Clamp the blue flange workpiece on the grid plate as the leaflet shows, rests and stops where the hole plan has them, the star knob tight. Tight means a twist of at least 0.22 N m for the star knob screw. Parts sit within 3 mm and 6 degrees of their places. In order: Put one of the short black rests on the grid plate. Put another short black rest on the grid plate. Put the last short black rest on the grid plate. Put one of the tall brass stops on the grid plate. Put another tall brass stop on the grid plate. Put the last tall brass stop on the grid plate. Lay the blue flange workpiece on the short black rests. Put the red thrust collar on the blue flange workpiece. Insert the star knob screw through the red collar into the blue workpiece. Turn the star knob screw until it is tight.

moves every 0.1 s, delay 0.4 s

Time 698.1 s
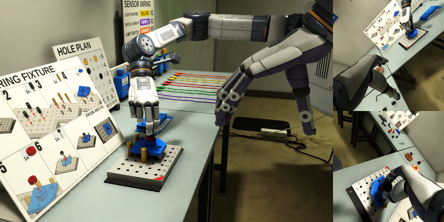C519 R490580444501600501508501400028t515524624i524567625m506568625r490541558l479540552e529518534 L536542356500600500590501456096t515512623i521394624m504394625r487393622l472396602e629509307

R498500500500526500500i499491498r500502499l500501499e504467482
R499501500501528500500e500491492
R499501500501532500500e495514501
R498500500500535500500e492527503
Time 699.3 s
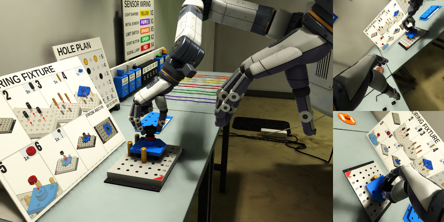C519 R490580443501600499400501494028t515524624i524566626m506568625r490543556l478542550e528500522 L536542356500600500590500456096t515512623i521394624m504394625r487393622l472396602e629509307

R500500502500558500500
R500500501500537499500
hold
hold
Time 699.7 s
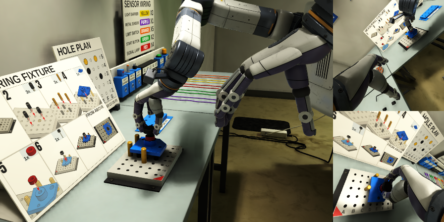C519 R489580444500600499431500572028t514523624i524566626m506568625r490543556l478542550e525504502 L536542356500600500590500456096t515512623i521394624m504394625r487393622l472396602e629509307

R501500501500500500500
hold
hold
R500500500500498500500t502509498i499496499m500497499
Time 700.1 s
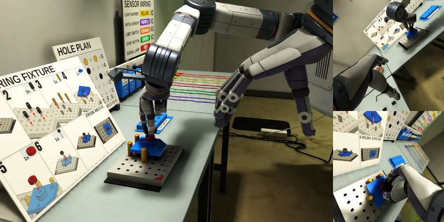C519 R489580444500600500479500598028t513523624i524565626m506568625r490543556l478542550e525509492 L536542356500600500590500456096t515512623i521394624m504394625r487393622l472396602e629509307

R500500500500494500500t499500500i500500501m500499500e501494501
R500500500500484500500t500498500i500502500m500502500
R500500500500472500500t500496500i500504500m500504500
R500500500500457500500t500496500i500508499m500506500r500499502l500499501
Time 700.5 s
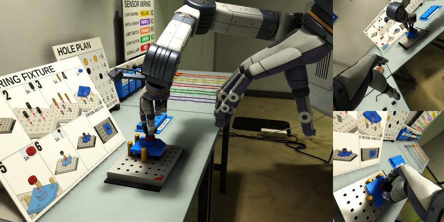C519 R489580444500600500479500598028t514523624i524566626m506568625r490543556l478542550e525509492 L536542356500600500590500456096t515512623i521394624m504394625r487393622l472396602e629509307

R500500500500446500500r500500504l501498505e502483536
R500500500500441500500t501500500r500499505l500499504
R501500499499440500500i500501500r500497505l501498504e506487548
R501500499499439500500r500497504l501499504
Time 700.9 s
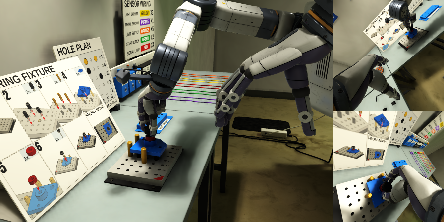C519 R489580444500600500458500591033t514521624i524568626m506570625r490543556l478542550e525505495 L536542356500600500590500456096t515512623i521394624m504394625r487393622l472396602e629509307

R501499499499440500500r500498503l501499504e510497551
R501500500500443500500r500500502
R501500500499447500500r500500502e511498534
R500500500499453499500l500500501e509494521
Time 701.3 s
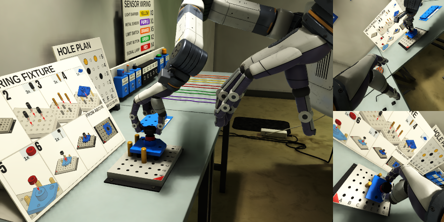C519 R489580444500600500405500531041t515519624i524575625m506574625r490541561l478540555e527500511 L536542356500600501590501456096t515512623i521394624m504394625r487393622l472396602e629509307

R499499500499462500500
R499499500499469500500r500501501
R499499500499471500500e499521513
R499499500499470500500
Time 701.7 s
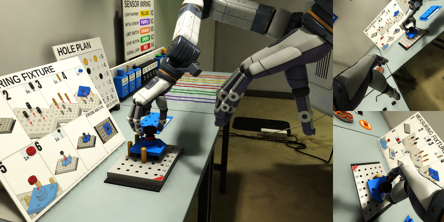C519 R490581444500600501413501452040t515519624i524575625m506574625r490540565l479539559e531499529 L536542356500600500590500456096t515512623i521394624m504394625r487393622l472396602e629509307

R499501501499469500500
R499500501499468500500
R500500500500467500500
R501500501500461500500
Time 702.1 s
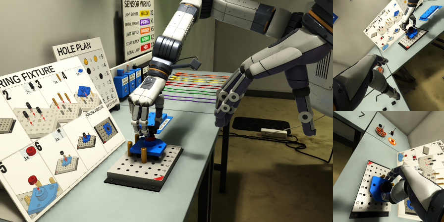C519 R490580443500600501446501416040t515519624i524574625m506574625r490540566l479539559e532501534 L536542356500600500590500456096t515512623i521394624m504394625r487393622l472396602e629509307

R501501501500455500500e489525475
R500501500500449500500
R499500500500444500500
R500501500500440500500e488507440
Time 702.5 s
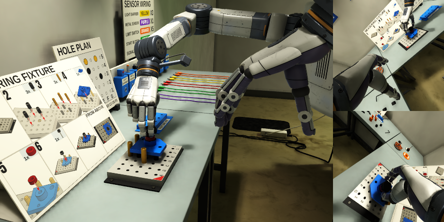C519 R490580444500600500489500401040t515519624i524574625m506574625r490540566l479539559e531515537 L536542356500600500590500456096t515512623i521394624m504394625r487393622l472396602e629509307

R500500500501439501500
R499500500501439501500
R499500500501440501500e501495436
R500500500502453500500
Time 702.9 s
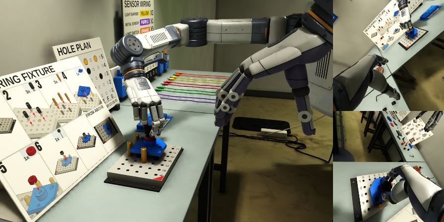C519 R490580444500600500557499418040t515519624i524574625m506574625r490540566l479539559e526525523 L536542356500600500590500456096t515512623i521394624m504394625r487393622l472396602e629508307

R499498500502475501500
R499499501
hold
hold
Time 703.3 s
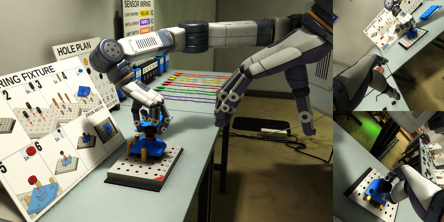C519 R490581444501600498600499491040t515519624i524574625m506574625r490540566l479539559e523525497 L536542356500600500590500456096t515512623i521394624m504394625r487393622l472396602e629509307

hold
hold
Rt500505500i499495500m500495500
R500500500500501500500
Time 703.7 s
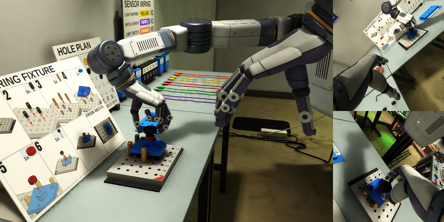C519 R490580444500600499599500512040t515519624i524574625m506574625r490540566l479539559e524524491 L536542356500600500590500456096t515512623i521394624m504394625r487393622l472396602e629509307

Rt500505500i500495500m500495500
R500501500500502500500t500501500i500495500m500495500
R500501500500503500500t500499500i500495500m500499500
R500500500500506500500t500501500i500499500
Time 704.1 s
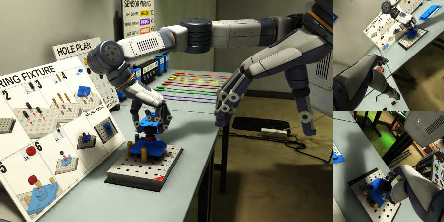C519 R490580444500600500599500512038t515520624i524573625m506574625r490540566l479539559e524524491 L536542356500600500590500456096t515512623i521394624m504394625r487393622l472396602e629509307

R500500500500513500500t500508498i500498499m500497498r500500499
R500501500500522500500t501515497i499495499m500493498r500500497l501500497
R500501500500537500500i499495498m500494498e498501537
R500500500500552500500i499494498m500494498r500500497
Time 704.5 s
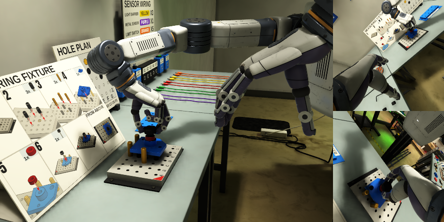C519 R490580444500600500600500510031t515522625i524568626m506569626r490540566l479539559e524524491 L536542356500600500590500456096t515512623i521394624m504394625r487393622l472396602e629509307

R500500500500559500500t502513497i499493498m500493498r500500497l501500497e505500566
R500500500499562500500t502515497
R500500499499562500500t503516496i499492498m500492498r500500497e512490563
R500500499499560500500t503517496i498491498r500500497l500500498
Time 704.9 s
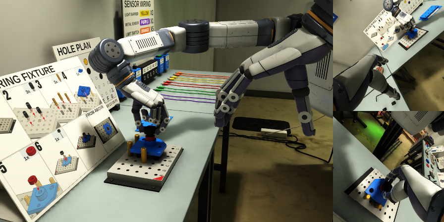C519 R490580444500600501597500477029t515524624i524568625m506569625r490540564l479539557e523525500 L536542356500600500590500456096t515512623i521394624m504394625r487393622l472396602e629509307

R500500499499552500500
R500500499499544501500r500501497l500501498e511470524
R500500499499540501500
R500500499499536500500e507457501
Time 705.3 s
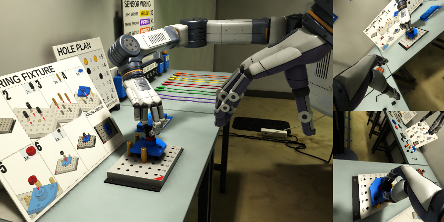C519 R490580444500600501545501411028t515525624i524567625m506568625r490540561l480539555e526523526 L536542356500600500590500456096t515512623i521394624m504394625r487393622l472396602e629509307

R500500499499531500500r499501499l500501499
R499500499500529500500e504465489
R500500499500528499500e501483491
R500501499500532499500r500502499l500501499e498501496
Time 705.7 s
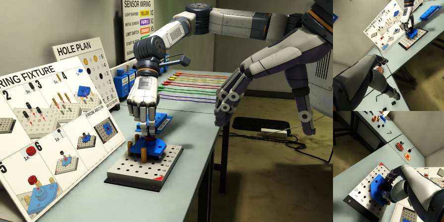C519 R490580444500600501479501402028t515525624i524567625m506568625r490541557l479540552e531512537 L536542356500600500590500456096t515512623i521394624m504394625r487393622l472396602e629509307

R499500499500537500500
R499500499500541500500
R498500499501546500500
R498500499501554500500e489500462
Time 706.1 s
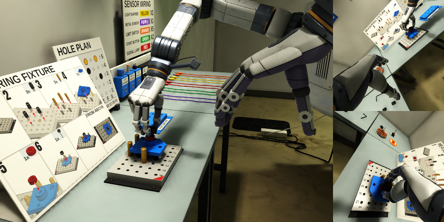C519 R490580444500600500441500420028t515525624i524567625m506568625r490542557l479541551e533499533 L536542356500600500590500456096t515512623i521394624m504394625r487393622l472396602e629509307

R498500500501560500500
R498500500501562501500e490503447
R498500500501562500500
R498500501501563500500e494513449
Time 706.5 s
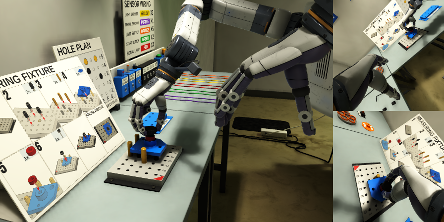C519 R490580444501600500406501465028t515524624i524567625m506568625r490543556l478542550e530500528 L536542356500600500590500456096t515512623i521394624m504394625r487393622l472396602e629509307

R499500501501562499500
R499500501501562499500e499519460
R500500501501546499500
R500500501501522499500
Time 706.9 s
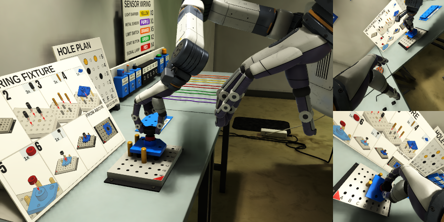C519 R489580444500600499412500548028t514524624i524566625m506568625r490543556l478542550e526502508 L536542356500600500590500456096t515512623i521394624m504394625r487393622l472396602e629509307

R500500501500507499500t505518495i499493498
hold
hold
R499500500501498499500t503513497i499495499m500495498
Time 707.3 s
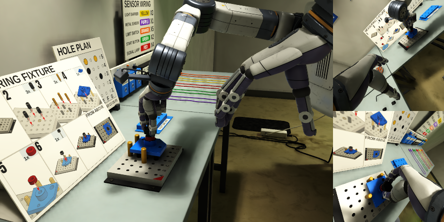C519 R489580444499600500473500596028t513524624i523566625m506568625r490543556l478542550e525509493 L536542356500600500590500456096t515512623i521394624m504394625r487393622l472396602e629509307

R499500500501494499500t501504500i500498500m500498500
R499500500500484499500t500499500i500501500m500501500
R499500500499472499500t500497500i500503500m500503500
R500501500500457499500t500495500i500506500m500505500e501484527
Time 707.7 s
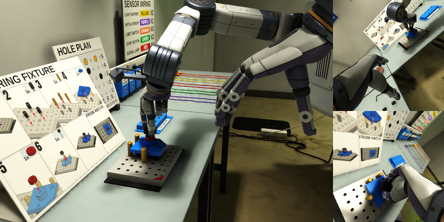C519 R489580444499600500479500598028t514524624i524566625m506568625r490543556l478542550e525509492 L536542356500600500590500456096t515512623i521394624m504394625r487393622l472396602e629509307

R501501500500446500500i500506500m500505500r500499502l500499503
R502499500500441500500r500498506l501497504e504484544
R502499500500440500500t501500500r500498504l501498506
R501500500500440500500t501501500r500498506l500499503e508493551
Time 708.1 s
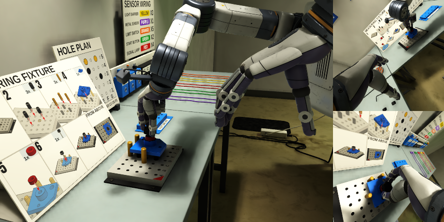C519 R489580444500600500458500591032t514522625i524568625m506570626r490543556l478542550e525507495 L536542356500600500590500456096t515512623i521394624m504394625r487393622l472396602e629509307

R501500500500441499500r500499505l500500502
R501500500500443499500l500500502e511501546
R501500500499446500500l501499502e511498534
R500500501499454500500r500500501l500500502e510492522
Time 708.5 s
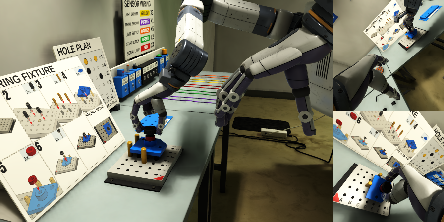C519 R489580444500600500405500531041t514518625i524574625m506574626r490541560l479539555e526501512 L536542356500600501590501456096t515512623i521394624m504394625r487393622l472396602e629509307

R499499500499464500500l500500502
R499499500499470500500
R499500500499472499500
R499500501499471499500e498518508
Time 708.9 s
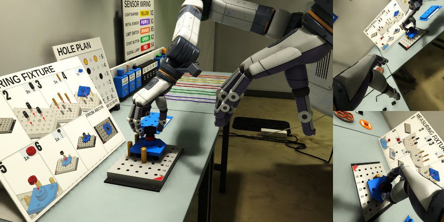C519 R490581443500600501413501451040t515519625i524574625m506575626r490540565l479539558e531500530 L536542356500600500590500456096t515512623i521394624m504394625r487393622l472396602e629509307

R499500500499470500500
R500500500499469500500
R500500501500469500500
R500500501500463500500e493530491
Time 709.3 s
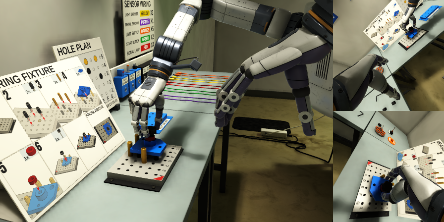C519 R490581444500600501445501417040t515519625i524574625m506575626r490540566l478539559e532501534 L536542356500600500590500456096t515512623i521394624m504394625r487393622l472396602e629509307

R500500500500455500500
R500501500500448500500
R500501500500443500500e486516452
R500501500500440500500
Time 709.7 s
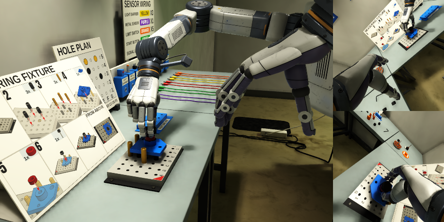C519 R490580444501600500485500401040t515519625i524574625m506575626r490540566l478539559e531513536 L536542356500600500590500456096t515512623i521394624m504394625r487393622l472396602e629509307

R500499500500439501500
R500500500501440501500e495498433
R500500501501439501500
R499499500502449500500
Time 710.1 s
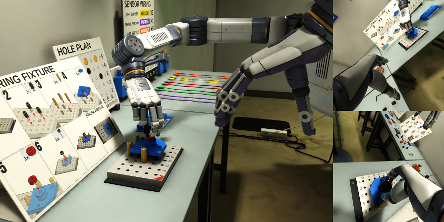C519 R490581444500600500553500415040t515519625i524574625m506575626r490540566l478539559e526523524 L536542356500600500590500456096t515512623i521394624m504394625r487393622l472396602e629509307

R499500500502471500500
R499500501502490501500
hold
hold
